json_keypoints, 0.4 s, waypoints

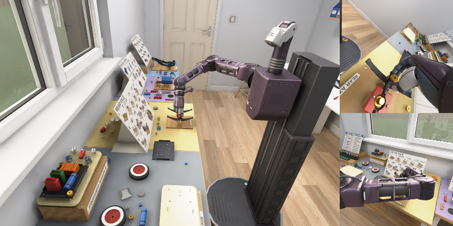R 460 -172 93, 0 0 -100, -2 100 0, 22, tips 13 22 105, 20 57 105, 5 56 105, -8 34 50, -18 34 45. Base. Camera 489 914 734, 3 -86 -50, -100 -5 3
{"arm": {"points": [459.2, -171.9, 212.5, 460.0, -193.1, 92.5, 459.2, -150.9, 92.5], "thumb": [13.0, 21.5, 104.6], "index": [19.7, 56.5, 105.3], "middle": [5.5, 56.2, 104.6], "ring": [-8.0, 34.4, 50.1], "little": [-18.2, 34.1, 45.1]}, "base": [0.0, 0.0, 0.000]}

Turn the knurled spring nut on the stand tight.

{"arm": {"points": [460.6, -170.8, 212.1, 469.8, -185.7, 92.2, 451.8, -157.9, 92.0], "thumb": [13.2, 28.9, 102.8], "index": [19.7, 52.6, 104.4], "middle": [5.5, 53.7, 104.9], "ring": [-8.0, 33.6, 55.5], "little": [-17.2, 32.7, 49.8]}, "base": [-0.5, 0.3, 0.000]}
